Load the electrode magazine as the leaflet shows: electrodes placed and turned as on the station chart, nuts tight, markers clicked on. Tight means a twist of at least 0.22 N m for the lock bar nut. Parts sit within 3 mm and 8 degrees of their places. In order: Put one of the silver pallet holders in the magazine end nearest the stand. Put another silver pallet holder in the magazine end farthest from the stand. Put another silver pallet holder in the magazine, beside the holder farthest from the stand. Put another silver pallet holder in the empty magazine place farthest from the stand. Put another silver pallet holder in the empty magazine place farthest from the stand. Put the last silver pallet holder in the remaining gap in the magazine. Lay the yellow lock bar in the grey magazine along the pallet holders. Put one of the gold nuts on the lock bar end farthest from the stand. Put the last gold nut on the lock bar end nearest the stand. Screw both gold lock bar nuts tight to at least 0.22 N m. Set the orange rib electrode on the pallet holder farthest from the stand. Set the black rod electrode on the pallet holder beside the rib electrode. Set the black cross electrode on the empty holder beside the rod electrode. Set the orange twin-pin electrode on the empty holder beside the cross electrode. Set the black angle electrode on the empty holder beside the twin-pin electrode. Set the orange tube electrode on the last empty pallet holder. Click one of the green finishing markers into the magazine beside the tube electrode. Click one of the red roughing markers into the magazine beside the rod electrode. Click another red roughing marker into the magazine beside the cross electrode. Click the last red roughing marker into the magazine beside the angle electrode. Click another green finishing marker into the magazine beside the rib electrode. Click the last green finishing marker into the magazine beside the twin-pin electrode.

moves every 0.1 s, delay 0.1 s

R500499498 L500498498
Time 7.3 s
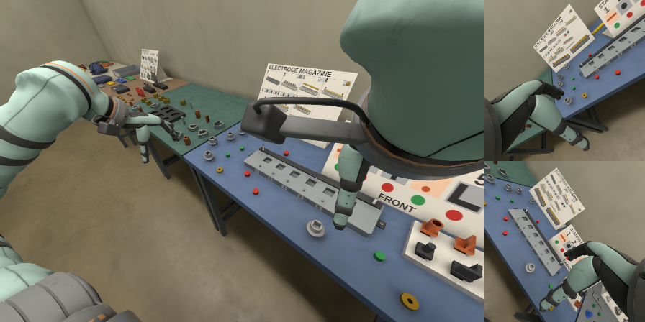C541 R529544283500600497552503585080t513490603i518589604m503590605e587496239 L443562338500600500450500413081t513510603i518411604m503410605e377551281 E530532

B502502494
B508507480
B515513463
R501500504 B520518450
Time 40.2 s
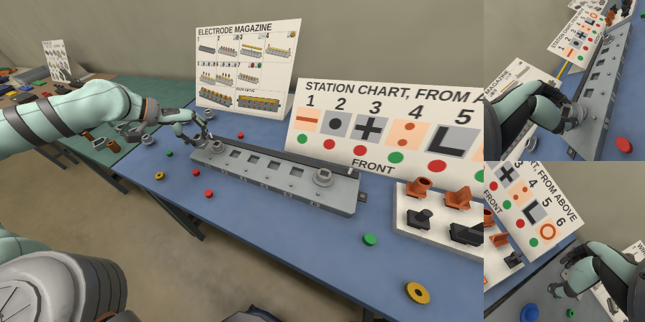C547 R621563276500600500529500596041t513512604i518566605m503566606e621525180 L466572341520598506413521455023t513480604i519444605m503443605e383525283 E530532

L537517495502502495500
L519519496501501497500
L507512497
hold
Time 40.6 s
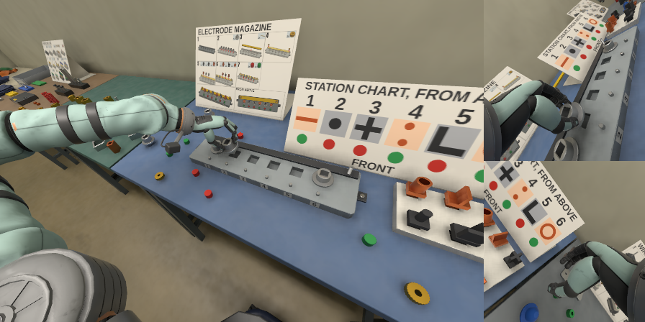C547 R621563276500600500529500596041t513512604i518566605m503566606e620525180 L480580340526596507414527457023t513480604i519444605m503443605e387526290 E530532

hold
hold
hold
hold
L499498500
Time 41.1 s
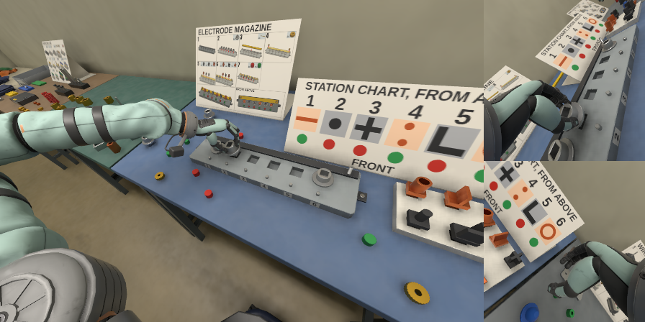C547 R621563276500600500529500596041t513512604i518566605m503566606e621525180 L480581340526596507414527457023t513480604i519444605m503443605e387526290 E530532

hold
L500498500
hold
hold
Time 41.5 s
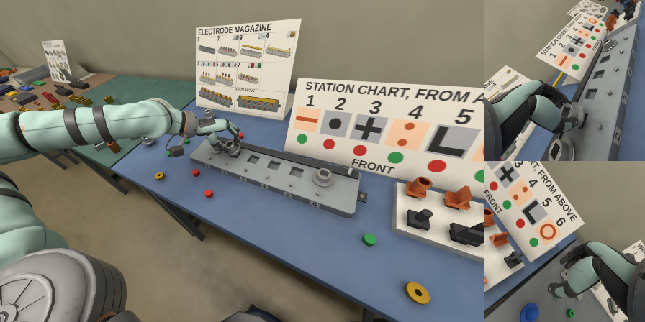C547 R621563276500600500529500596041t513512604i518566605m503566606e621525180 L480581340526596507414527457023t513480604i519444605m503443605e388526290 E530532

hold
L499499498
L499500498
L499501499
L498500498
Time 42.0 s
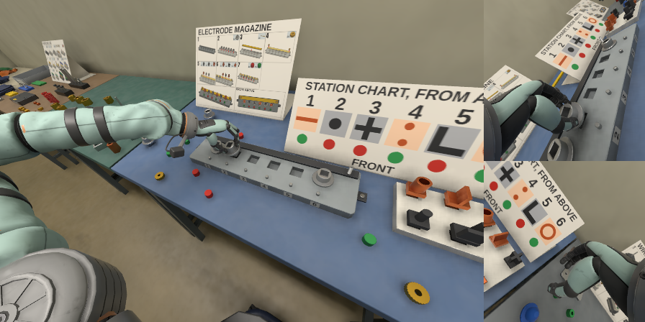C547 R621563276500600500529500596041t513512604i518566605m503566606e621525180 L480581340526596507414527457023t513480604i519444605m503443605e388526290 E530532

L497499498
L497499498
L498500498500500502500
L500501499499500505500i498516494
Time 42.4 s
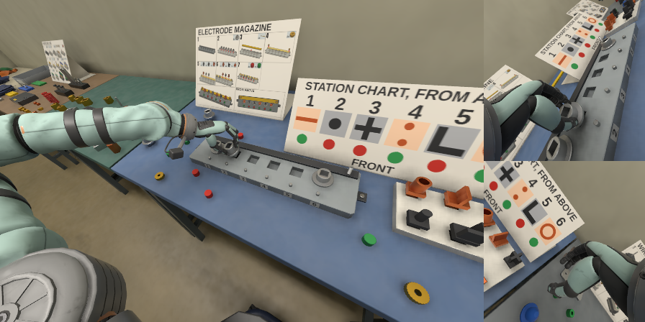C547 R621563276500600500529500596041t513512604i518566605m503566606e620525180 L479582340526596508413526457023t513479604i519444605m503443605e387526290 E530532

L501502500498500507500
L502503500497500508500
L503503500497500509500
L504502500498500510500
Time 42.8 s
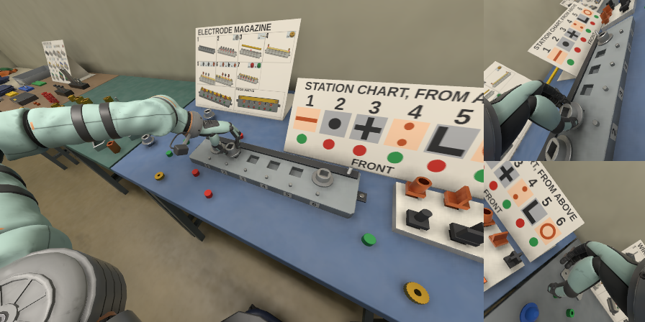C547 R621563276500600500529500596041t513512604i518566605m503566606e620525180 L480584340514599504411515457023t513479604i517444605m503443605e390526294 E530532

L503502500498499510500
L502502500498499509500
L502503500498500507500
L501501500499500504500
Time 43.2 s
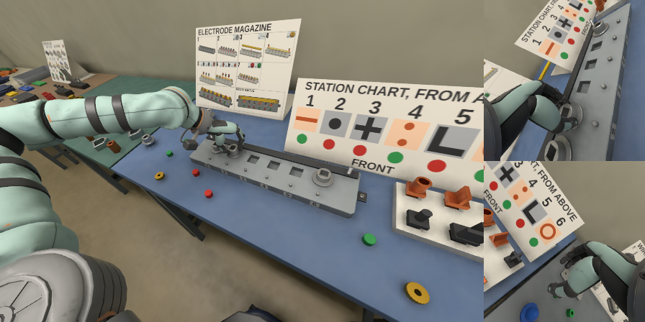C547 R621563276500600500529500596041t513512604i518566605m503566606e620525180 L481586341501600501410502456023t513479604i517444605m503443605e395527299 E530532

hold
hold
L499497499t502481494i499513496m501508497
L499497499499500500500t501493499i500505499m500503499
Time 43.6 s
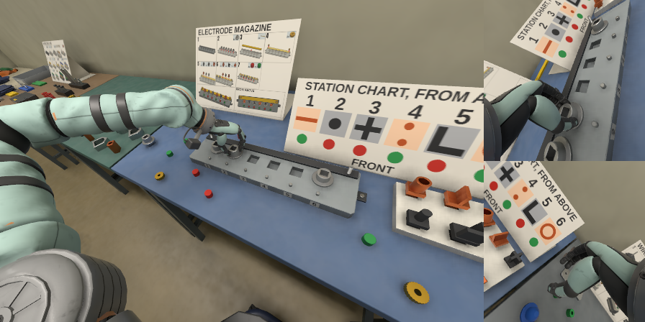C547 R621563276500600500529500596041t513512604i518566605m503566606e620525180 L482586341500600501410500456023t513479604i517444605m503443605e395527300 E530532

Lt500501500i500499500m500499500
L499497499t500501500i500499500m500499500
Lt500501500i500498500m500498500
L499496500t500502500i500498500m500498500
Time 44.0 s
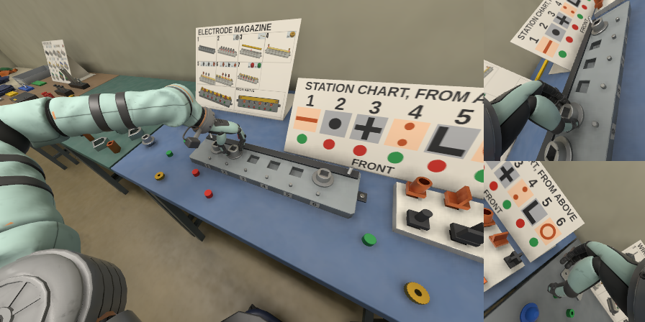C547 R621563276500600500529500596041t513512604i518566605m503566606e620525180 L481585341500600500410500456028t513482604i518441606m503441606e395526300 E530532

L497488505500499500500t500505500i500496500m500495500
L494480513500498500500t500502500i500497500m500497500
L486478528501495500500t500506500i500493500m500494500
L479481541501493500500i500495500
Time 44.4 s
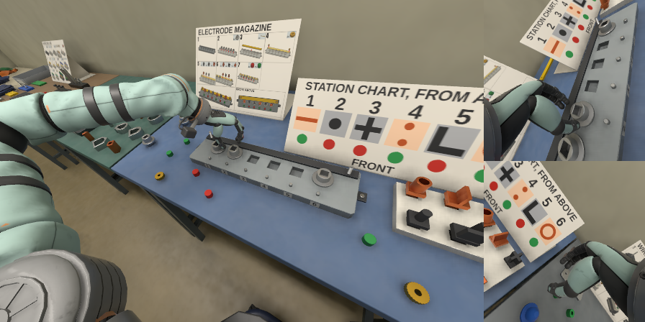C547 R621563276500600500529500596041t513512604i518566605m503566606e620525180 L478579348500600500412500453036t513485605i518437606m503436606e395526299 E530532

L476486549500492500500t500503500e509498508
L475491551500492500500t500501500
L475495552501491501500
L475498552501491501500
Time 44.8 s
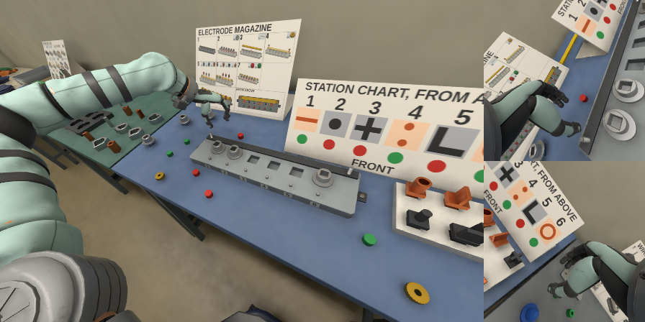C547 R621563276500600500529500596041t513512604i518566605m503566606e621525180 L468575370500600499418500442043t513489604i518433606m503433606e399526303 E530532

L475501552501491500500
L475504551501491500500
L476506548501491501500
L479508543502492501500
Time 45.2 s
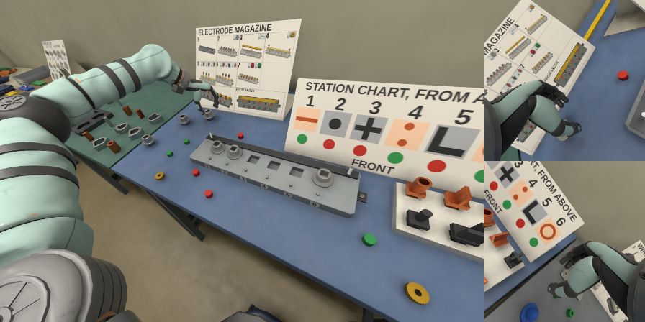C547 R621563276500600500529500596041t513512604i518566605m503566606e621525180 L457577393501600498426499432043t513489604i518433606m503433606e409530312 E530532

L485511531502494501500
L491511519
L495507508
L498502501501499501500
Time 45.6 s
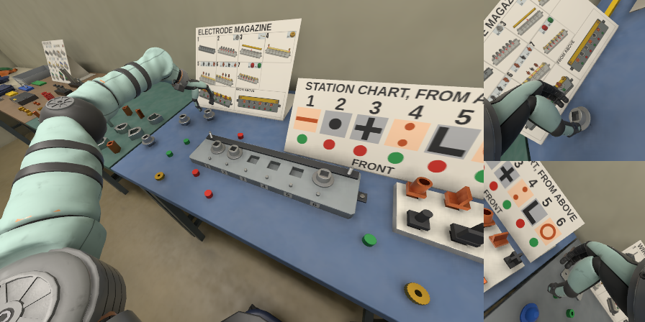C547 R621563276500600500529500596041t513512604i518566605m503566606e620525180 L452581402500600499430500429043t513489604i518433606m503433606e416535316 E530532

hold
hold
hold
hold
hold
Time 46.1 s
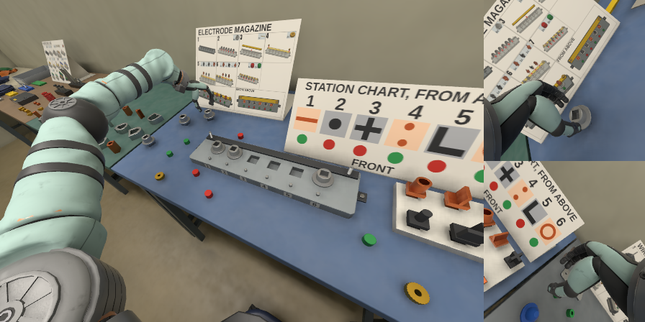C547 R621563276500600500529500596041t513512604i518566605m503566606e620525180 L452581403500600500430500428043t513489604i518433606m503433606e416535317 E530532

L500498498
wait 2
L501505498e504502502
L502511498t500497500i500503500m501504500e505504504
L501512498t500494500i500505500m501506500e504505503
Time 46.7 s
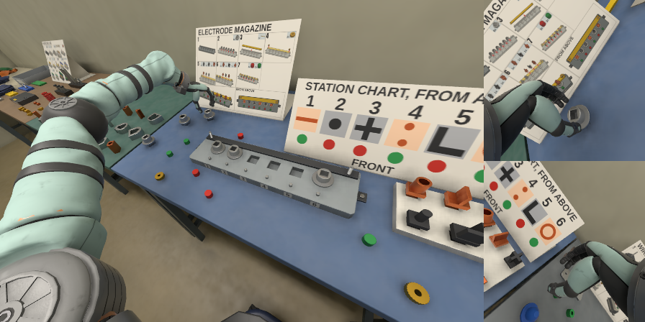C547 R621563276500600500529500596041t513512604i518566605m503566606e620525180 L453583403500600500430500428043t513489605i518433606m503433606e416535317 E530532

L500511498i500505500m500506500
L500507499t500495500i500506500m500506500
L500504499t500496500i500506500m500506500
Lt500496500i500506500m500506500
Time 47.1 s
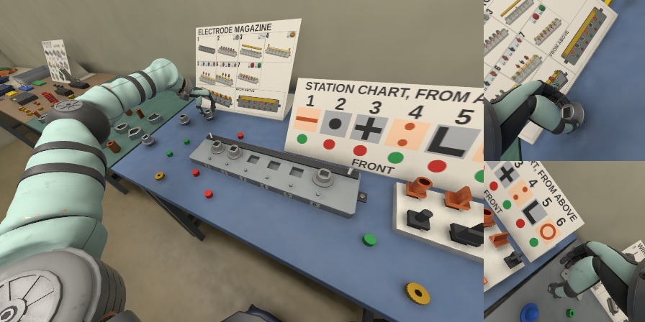C547 R621563276500600500529500596041t513512604i518566605m503566606e620525180 L453588403500600500430500428028t513482605i518441606m504442606e416537317 E530532

Lt500501500i500506500
Lt501492498i500506498m500503498
Lt502482495i500510496m500505497
Lt502473492i499514495m500507497
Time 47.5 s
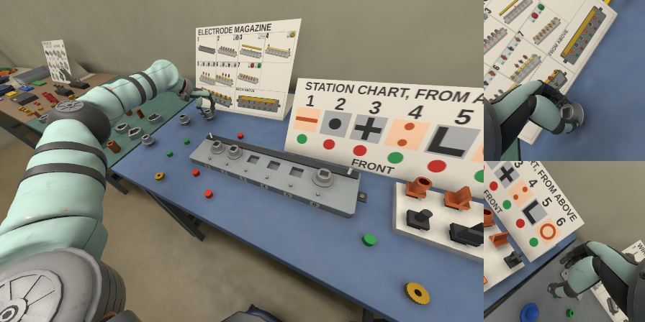C547 R621563276500600500529500596041t513512604i518566605m503566606e620525180 L453588403500600500430500428025t513481604i518444605m503444605e416537317 E530532

Lt501482495i499509497m500505498
Lt501484496
hold
L501497497
L504490491501502499500
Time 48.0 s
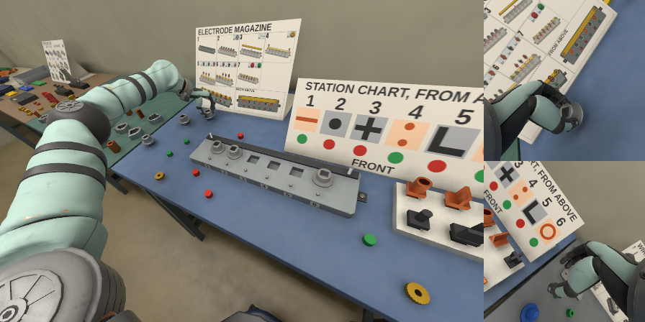C547 R621563276500600500529500596041t513512604i518566605m503566606e620525180 L453588402500600500430500428024t513480604i518444605m503443605e416537317 E530532

L508482483502505499500
L516477469503509498500t501482495i500511497m501507498
L524475456504514497500t501479493i500513496
L527477450504516496500t501477492i499514495m501508497
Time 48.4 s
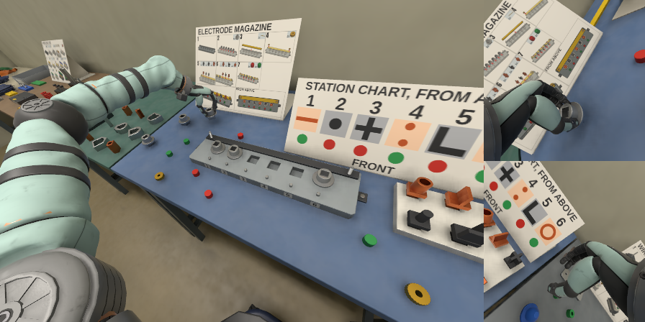C547 R621563276500600500529500596041t513512604i518566605m503566606e621525180 L460581390502600505421505438024t513480604i518444605m503443605e406531310 E530532

L528480448503517496500m500509497
L529483448503517496500t502478493
L530485448503517495500
L529488447503518494500
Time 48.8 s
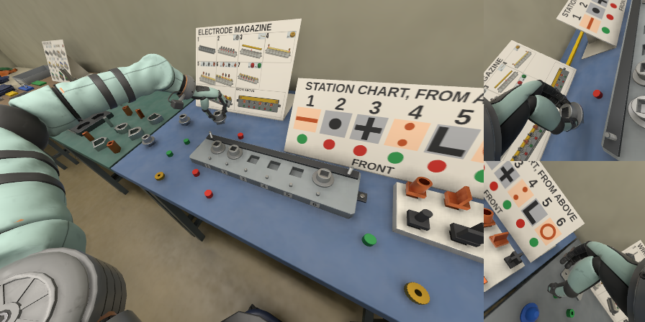C547 R621563276500600500529500596041t513512604i518566605m503566606e621525180 L473574368510599510409513460023t513480604i517444605m503443605e397528302 E530532

L529490447502518494500
L529493446502518495500
L529498447502518495500
L527506451501516494500
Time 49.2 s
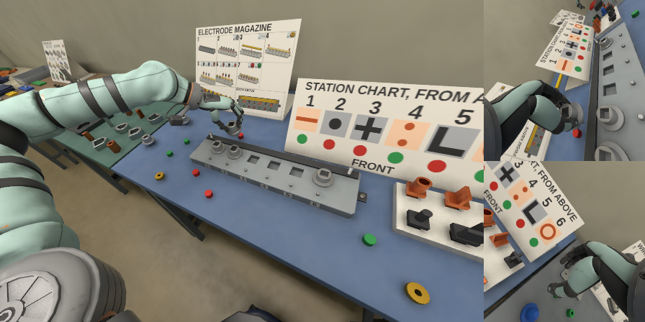C547 R621563276500600500529500596041t513512604i518566605m503566606e621525180 L486572346520597510403521486023t513480604i517444605m503443605e394527299 E530532

L523513458501514495500e504501504
Re500499502 L515517472500510497500
L508517485500505498500
L503510493
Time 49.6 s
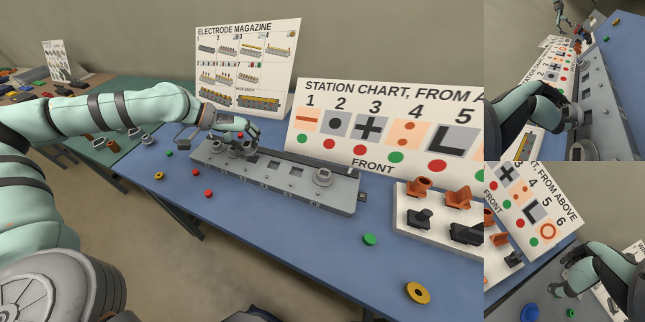C547 R621563276500600500529500596041t513512604i518566605m503566606e620524180 L493580333526596508403526500023t513480604i517444605m503444605e395527300 E530532

L500502497
hold
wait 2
L499500499
L499501498
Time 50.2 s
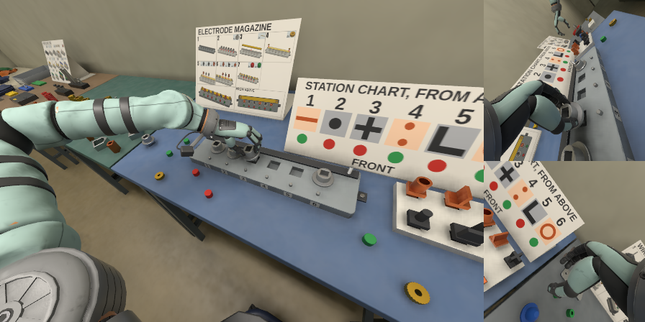C547 R621563276500600500529500596041t513512604i518566605m503566606e620524180 L493581333526596508404526501023t513480604i517444605m503444605e395528300 E530532

L498501498499499500500
L497500498
L497499498500500500500
L497499498500500501500
